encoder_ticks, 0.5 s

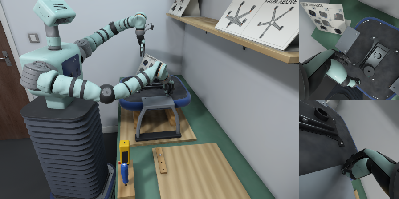R joints 75 7 -26 51 71 -86 14, 622 54 272, 0 0 -100, 65 76 0, 4, tips 13 31 104, 20 48 105, 5 48 105. L joints 96 84 -67 102 -109 124 -84, 440 270 452, 6 -67 -74, 7 -73 68, 52, tips 12 -7 104, 18 -72 105, 3 -71 105. Torso joints 300. Base. Camera 615 -918 767, -9 87 -48, 99 11 0
2897,2125,1747,2633,2860,1073,2211,4,13,31,104,20,48,105,5,48,105,3145,3007,1290,3212,813,3454,1087,52,12,-7,104,18,-72,105,3,-71,105,300,0,0,2048

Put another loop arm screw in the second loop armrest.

2894,2124,1746,2629,2857,1079,2206,0,12,35,103,20,47,104,5,46,103,3145,3007,1290,3211,813,3454,1087,52,12,-7,104,18,-72,105,3,-71,105,300,0,0,2048
